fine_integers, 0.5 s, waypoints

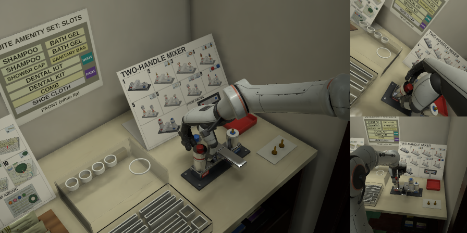R 615 28 121, -1 1 -100, 100 1 -1, 56, tips 21 28 176, 33 105 178, 9 106 178, -14 57 93, -30 55 84. Base. Camera -11 595 964, 61 -47 -64, -64 -76 -6
61460,2769,12112,-21989,-22293,31,5607,2137,2801,17623,3340,10514,17784,943,10561,17766,-1447,5723,9346,-3016,5520,8440,0,0,0

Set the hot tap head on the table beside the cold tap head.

61470,2768,12132,-21989,-22293,27,4027,2151,3462,17623,3338,9704,17783,940,9578,17765,-1460,5748,9266,-2966,5512,8434,1,1,1
